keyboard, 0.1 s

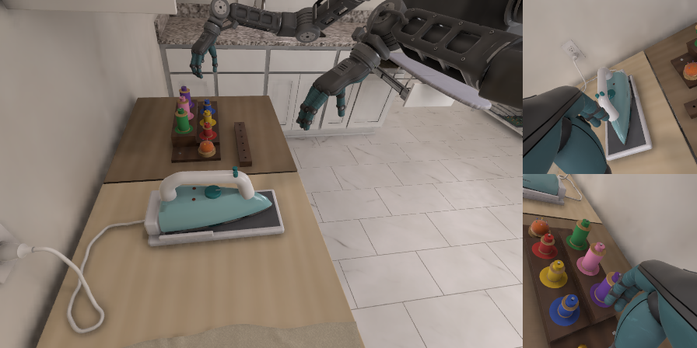R -190 410 1026, 5 100 -2, -65 2 -76, 62, tips 15 8 125, 24 85 125, 6 85 125, -10 40 66. L 165 313 554, 0 100 0, 91 0 41, 96, tips 15 12 123, 21 -106 124, 4 -106 125, -13 -107 122. Base. Camera 567, 4 68 73, 100 -6 0

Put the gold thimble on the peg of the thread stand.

R> d17 r11 s1
